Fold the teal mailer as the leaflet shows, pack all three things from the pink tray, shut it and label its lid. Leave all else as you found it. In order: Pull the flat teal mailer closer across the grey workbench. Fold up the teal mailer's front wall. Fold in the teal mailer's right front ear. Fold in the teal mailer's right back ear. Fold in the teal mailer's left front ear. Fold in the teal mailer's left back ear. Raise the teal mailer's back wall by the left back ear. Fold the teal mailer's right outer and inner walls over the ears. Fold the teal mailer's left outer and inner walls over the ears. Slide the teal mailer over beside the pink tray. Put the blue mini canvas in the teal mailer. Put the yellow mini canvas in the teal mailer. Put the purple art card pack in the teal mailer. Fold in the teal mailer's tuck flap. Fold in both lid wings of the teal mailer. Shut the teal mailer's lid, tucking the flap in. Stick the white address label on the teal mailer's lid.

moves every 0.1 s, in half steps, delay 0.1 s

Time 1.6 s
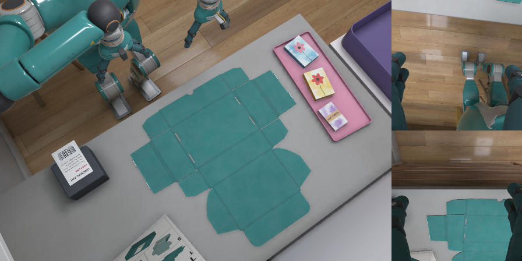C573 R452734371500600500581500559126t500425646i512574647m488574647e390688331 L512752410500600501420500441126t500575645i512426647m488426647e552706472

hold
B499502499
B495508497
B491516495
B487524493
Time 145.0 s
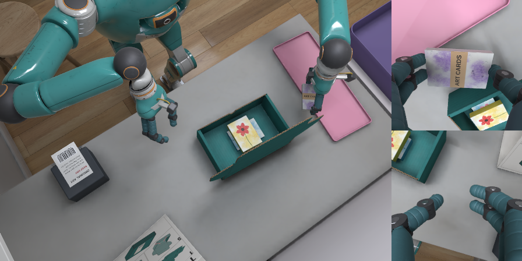C573 R483732323529588463445484418034t500473646i512525646m488525646e396699329 L589753356509599495485497401080t500551645i512454647m488454647e590711431

L421494468500560496500
L421498462500558496500
L419500458500558496500
L418502456500556496500
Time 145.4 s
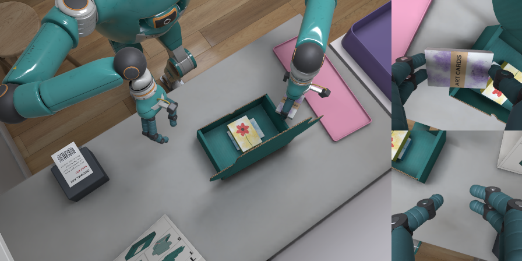C573 R483732323529588463445483418034t500473646i512525646m488525646e396699329 L571752349510599491442498418080t500551645i512454647m488454647e586711425

L416508454498550498500
L414514454498542498500
L414522454500532498500
L421538460504522500500
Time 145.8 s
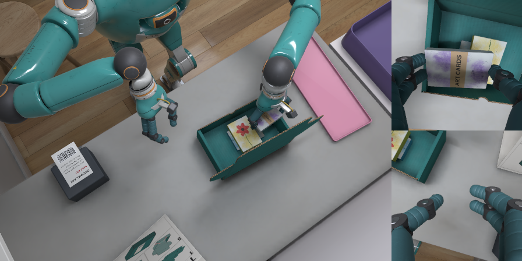C573 R484732323529588463445483418034t500473646i512525646m488525646e396699329 L553754339508599487417499444080t500551645i512454647m488454647e579711414

L440562472508514505500
L463570485513508509500
L484558495513504507500
L496536500508502505500
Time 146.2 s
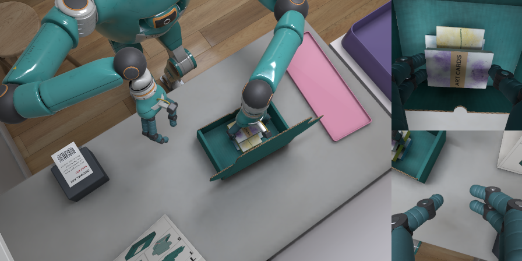C573 R484732323529588463445483418034t500473646i512525646m488525646e396699329 L541767333503600494412500452080t500551645i512454647m488454647e569717405

hold
L500502500
hold
hold
L500502500t500492500i500506500m500506500
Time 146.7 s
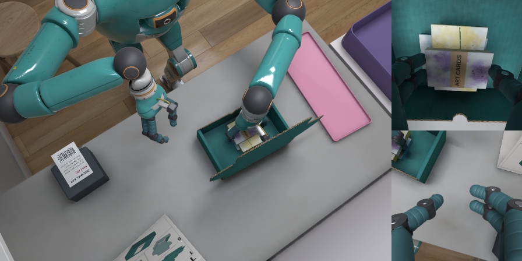C573 R483732323529588463445483418034t500473646i512525646m488525646e396699329 L541770334501600497412500453080t500551645i512454647m488454647e568719404

Lt500499500i500501500m500501500
Lt500501500i500499500m500499500
L500492502498500498500t500502500i500497500m500497500
L505456508487500491500t500503500i500496500m500496500
L515418513475504482500t500506500i500493500m500492500
L546422523472512474500i500493500
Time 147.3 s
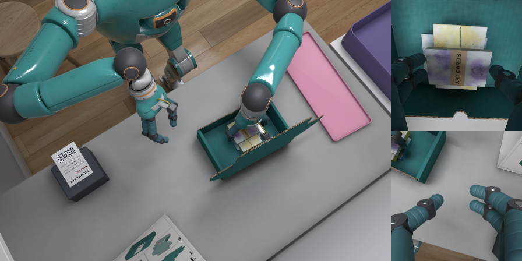C573 R483732322529588463445484418034t500473646i512525646m488525646e396700329 L541766334504600493412501453085t500553645i512451647m488451647e570717406

L568450529478516472500t500503500
L552478520489510483500
L521492506496504494500m500499500
Lm500499500
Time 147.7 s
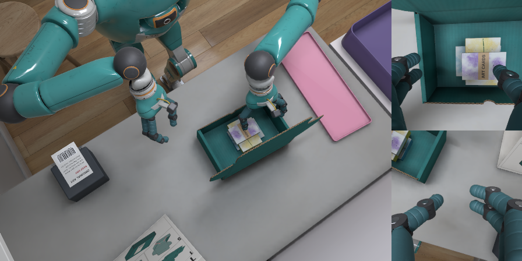C573 R484732323529588463445483418034t500473646i512525646m488525646e396699329 L552754339520595476409509460096t500558645i512445647m488445647e579711415

hold
hold
hold
B498502498
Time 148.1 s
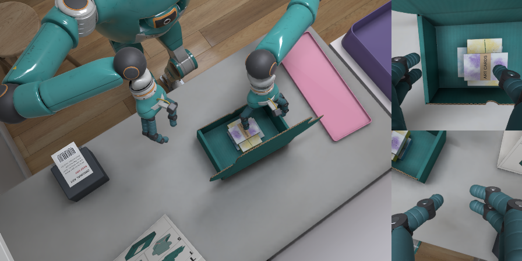C573 R483732323529588463445483418034t500473646i512525646m488525646e396699329 L552754339520595475409509460097t500558645i512444647m488444647e580711416

B493509490
B486517480
L500498506500500500500 B482523475
B482523475
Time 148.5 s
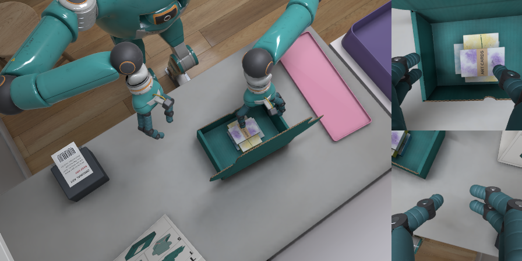C573 R480732327528588462442484420034t500473646i512525646m488525646e394699335 L549754341519595475407509464097t500558645i512444647m488444647e580711416

B486518480
B493509490
hold
hold
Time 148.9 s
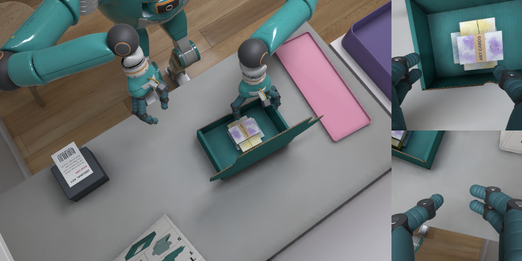C573 R477732335526588460438483423034t500473646i512525646m488525647e390699349 L547754345518595474405509469097t500558645i512444647m488444647e580710419

hold
hold
hold
hold
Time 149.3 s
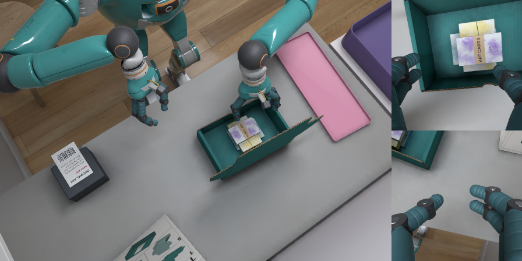C573 R477732334526588460438483423034t500473646i512525646m488525646e390699348 L547754344518595474405509469097t500558645i512444647m488444647e580710418

hold
R526474494492484503500 L520498500498502494500t500492500i500506500m500506500
R551446486486466505500 L540496501497502490500t500487500i500511500m500511500
R561436485484460505500 L550496502497502488500i500511500m500511500
R561440485484460505500 L550498502495504488500t500493500i500511500m500511500
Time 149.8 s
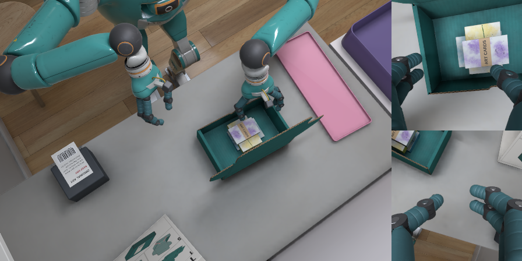C573 R482726333529587459449478417034t500473646i512525646m488525647e395698346 L551753344521594473406512469086t500552645i512449647m488449647e582710420

R559438484482460505500 L548498500495504488500t500496500i500511500m500512500
R559438484482460505500 L546500501495502488500t500496500i500512500m500512500
R561438483482460505500 L542510501497502488500t500494500i500512500m500512500
R563442481484462505500 L534526499497502490500t500492500i500512500m500512500
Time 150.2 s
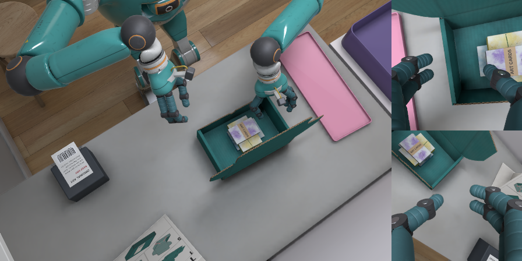C573 R496712329538583459477466409034t500473646i512525646m488525647e407695344 L562753344529591469406520471064t500544645i512462647m488462647e586710425

R566452477484464503500 L522538496t500488500i500506500m500506500
R572464473484464503500 L508546497t500488500i500506500m500506500
R576474468486468503500 L502548498t500499500i500502500m500502500
R578482466488470503500 L502548498t500495498i500508498m500508498
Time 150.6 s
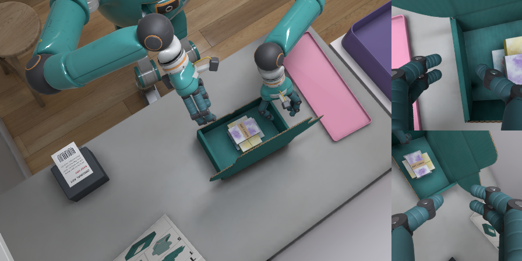C573 R511701324546580462504455411034t500473646i512525646m488525647e419692344 L567760344532589468407523472043t500532645i512472647m488472647e588713426

R580484466488470503500 L502550498t500496500i500501500m500501500
R580486466486472503500 L500548498t500493499i500505499m500505499
R580488464486472503500 L500546498t500485496i500510497m500510497
R578490464488474503500 L500542498t500499500i500501500m500501500
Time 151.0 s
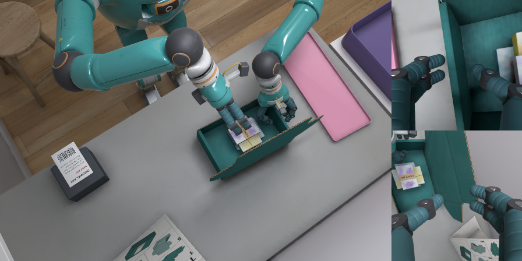C573 R528698317551579466525448418034t500473646i512525646m488525647e435691346 L567771344532589468407523472034t500527645i512477646m488477646e588719426

R573508462490480501500 L500532500t500502502i500495501m500495501
R566522465492486501500 L500520500m500493502
R538520477 L500516500
L502522502502500498500t500505501
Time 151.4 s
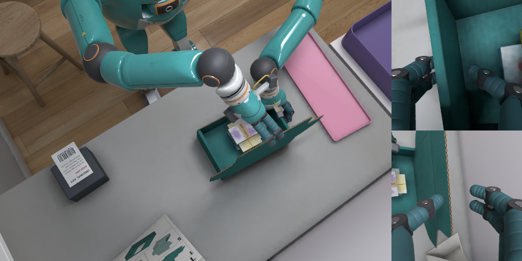C573 R544699309555578469539443427034t500473646i512525646m488525647e452690351 L567777343532589467407523472028t500522644i512477646m488477646e588722426

L504522502t500507502m500499500
L504522502t500508503
R504502498 Lt500510504
Lt500511504
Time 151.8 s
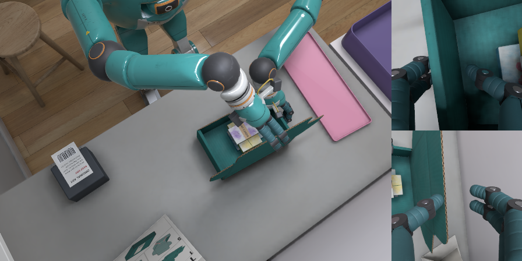C573 R546700308555577469539443428034t500473646i512525646m488525647e453690351 L566778343532589466407523472028t500520643i512475647m488475647e588722426

Rt500504500i500496500m500496500 Lt500513504
R502514498t500505500m500495500 Lt500514504
R502530498t500505500i500496500 Lt500515504
R504538496498500498500t500505500i500496500m500495500 Lt500515504
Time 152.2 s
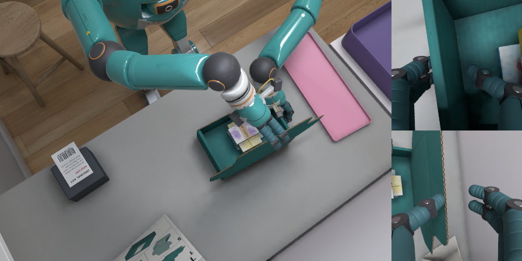C573 R546701309555577469539443428029t500476646i512523646m488522647e453691351 L566778343532589466407523472029t500521644i512475647m488475647e588722426

R504536496t500505500i500496500m500495500 Lt500516504
R502536496t500505500i500496500m500495500 Lt500517505
R502534496t500505500i500496500m500495500 Lt500517505
R502522496498500498500t500505500i500496500m500495500 Lt500518505
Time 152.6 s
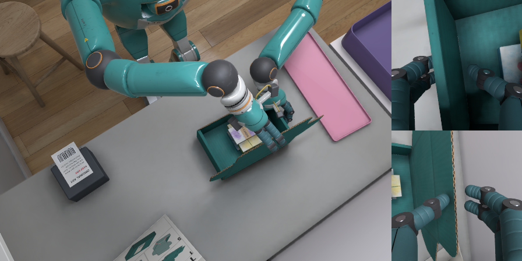C573 R546708308556576468539441429018t500482646i512518646m488517647e450696348 L567777343532589466407523472030t500522644i512475647m488475647e588722426

R502508498496500496500t500505500i500496500m500495500 Lt500518504
Rt500505500i500496500m500495500 Lt500519504
R500502500498498498500t500505500i500496500m500495500
Rt500501500i500496500m500495500 Lt500520504
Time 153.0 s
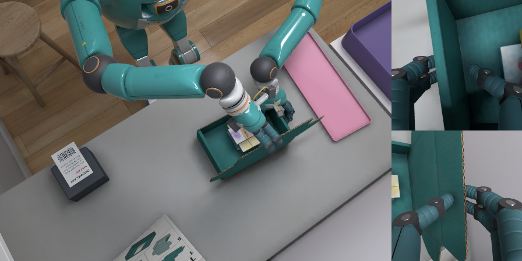C573 R546711308557575466538439430008t500488646i512514646m488511647e448698346 L567777344532588466407523472031t500523645i512475647m488475647e588722426

Ri500501500m500495500
Rt500505498i500496499m500497499 Lt500520503
Rt500516493i500490496m500491496 Lt500520503
Rt500524487i500482492m500485491
Rt500525486i500480491m500483491 Lt500520503
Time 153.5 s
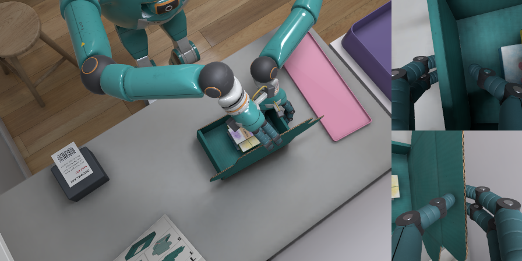C573 R546711309558574466538439431002t500490645i512513647m488507646e447699346 L567777344532588466407523472032t500524645i512475647m488475647e588722427

R504502494m500483491
R503500492m500483491
hold
hold
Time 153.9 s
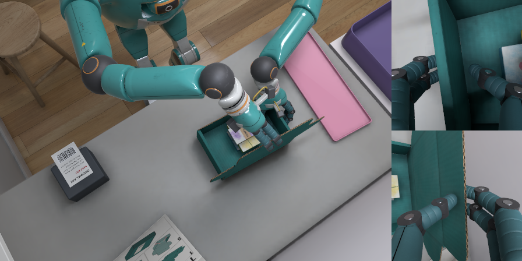C573 R546711308558574466538439431000t500492645i512512646m488506646e447699346 L567777344532588466407523472032t500524645i512475647m488475647e588722427

hold
R496502498487498491500 Lt500519503
R492506505477498484500
R489508509474496480500
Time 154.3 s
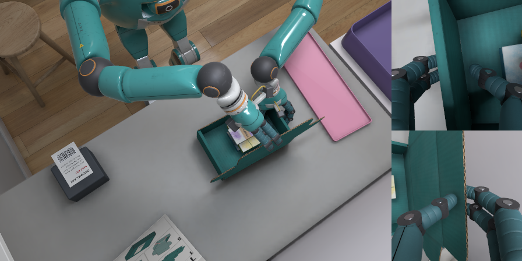C573 R546711309561570463536433435000t500492645i512512646m488506646e445700345 L567777344532588466407523472033t500525645i512475647m488475647e588722427

R487512513473496482500
R485518517473496482500t500522488i500480490
R485526517473496482500 Lt500518503
R485536517475496482500
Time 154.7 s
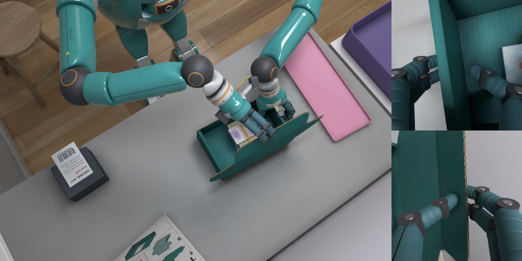C573 R544712313571551452527417451000t500493644i512513647m488507646e433705341 L567777344532588466407523471033t500525645i512475647m488475647e588722427

R485546517475496484500i500477489m500481490
R487560513477498486500t500518490
R490566507481498489500t500516491i500476488m500479489 Lt500517503
R494554498t500514492i500476488m500477488
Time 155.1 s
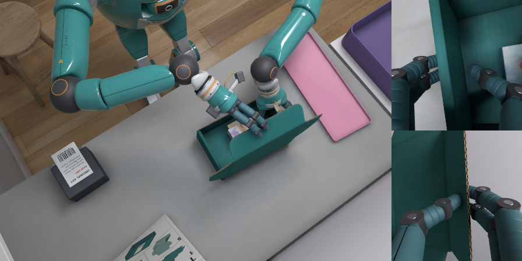C573 R541718318579531447516406469000t500497643i512513647m488509647e424714339 L567777344532588466407523471033t500525645i512475647m488475647e588722426

R497532492498500500500i500480490
Re496500500
R499518490t500517490i500483492
Lt500517504
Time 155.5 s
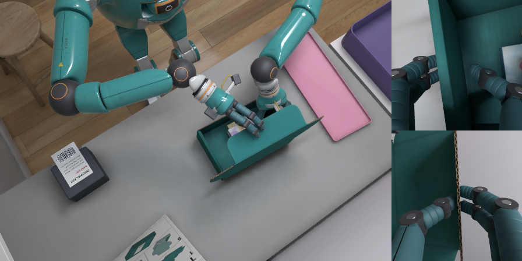C573 R541721319580528446515405473000t500495644i512510645m488509646e421718339 L567777344532588466407523471033t500525644i512475647m488475647e588722426

Rt500513493i500487494m500482491
R499518490506502504500t500505498i500495498m500493498
R497522492508502505500t500499500i500501500m500501500
R498528494508502505500t500498500i500502500m500502500
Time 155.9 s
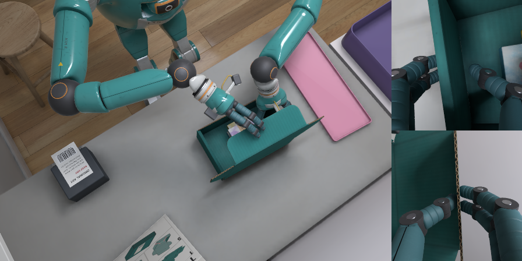C573 R541722319579529446515405472000t500495644i512510646m488510647e421718339 L567777344532588466407523471032t500525645i512475647m488475647e588722426

R498534494511502507500t500496500i500503500m500502500 Lt500517504
R498538496511502507500t500495500i500503499m500501499
R498538496511502507500t500485501i500511500m500508499
R500538496511502507500t500486501i500513500m500507498
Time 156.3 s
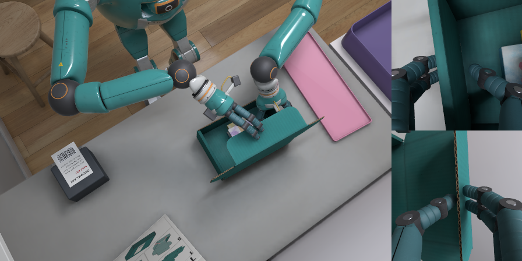C573 R540726320578534448518407467010t500490644i512516646m488519648e421718339 L567777344532588466407523471032t500524645i512475647m488475647e588722426

R500538494511502507500t500488501i500513500m500505498 Lt500517503
R500538494511502507500i500509500m500499498
R501534492511502507500i500503500m500494498
R501528492i500496500m500490497
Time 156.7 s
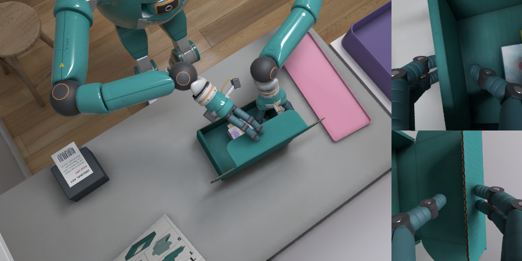C573 R540731320576540449521410462038t500477645i512530646m488533647e422719339 L567777344532588466407523471032t500524645i512475647m488475647e588722426

Ri500493500m500487497
R500516494504502504500m500485497
Rm500483497
R499516492m500482497
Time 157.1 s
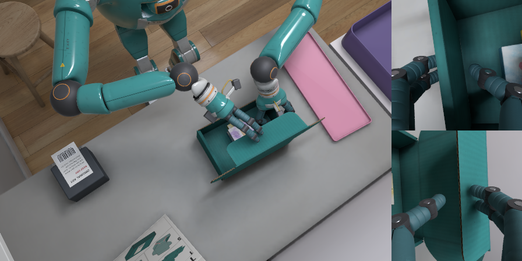C573 R540732320576541449522411461035t500476645i512524646m488532646e422719339 L567777344532588466407523471032t500524645i512475647m488475647e588722426

Rm500481497
Rm500482497 Lt500516503
Rm500482497
Rm500484497
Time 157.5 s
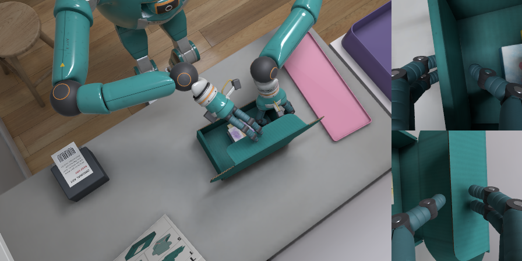C573 R540732320576541449522411461030t500476645i512523646m488524646e422719339 L567777344532588466407523471032t500524645i512475647m488475647e588722426

hold
hold
Rm500493498
Rm500495498
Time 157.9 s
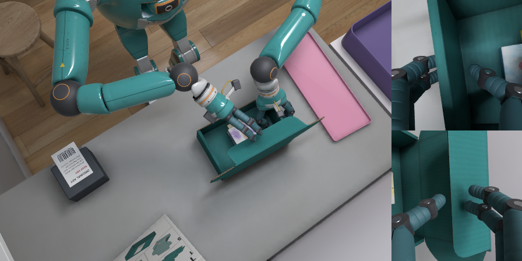C573 R539732320576541449522411460026t500476645i512523646m488516645e422719339 L567777343532588466407523471032t500524644i512475647m488475647e588722426

R502510494m500497499
R502486494506502506500m500498499
R502452496511502507500m500499500
R502432496513502507500m500501500
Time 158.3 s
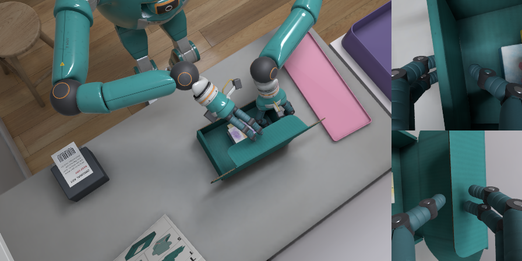C573 R539729320574544450524412458026t500476645i512523646m488516645e423717339 L567777343532588466407523471032t500524644i512475647m488475647e588722426

R502428496513502509500m500503501
R493436515513502509500m500505501
R478444534513502509500m500506501 L500522500
R447456514519506511500m500505501 L500496500
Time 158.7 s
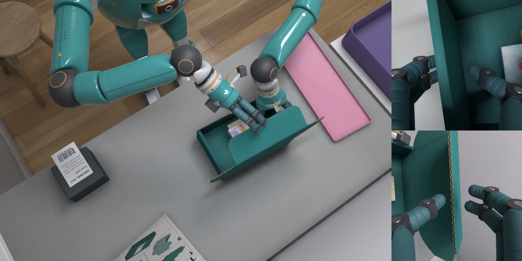C573 R538714322571553453528418449028t500476645i512523646m488519646e426706341 L567777343532588466407523472032t500524644i512475647m488475647e588722426

R414462476527508514500 L498462500t500517504
R394466454531510516500 L496418504502502500500
R392464450531510516500 L501388514500506500500t500493499
R415486436533510516500 L522388522500522498500t500487498
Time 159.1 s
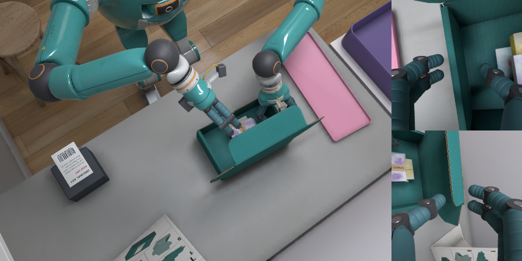C573 R518706317562568461531433432029t500476645i512523646m488522646e417699342 L567765344532589467407523473048t500540648i512475647m488475647e588717426

R441516414537510517500 L542400527502544498500
R469540406535510517500 L552424524502554498500t500493498
R491548408531510516500 L550442520500554498500t500497499
R510556419525510512500 L550450518502554496500
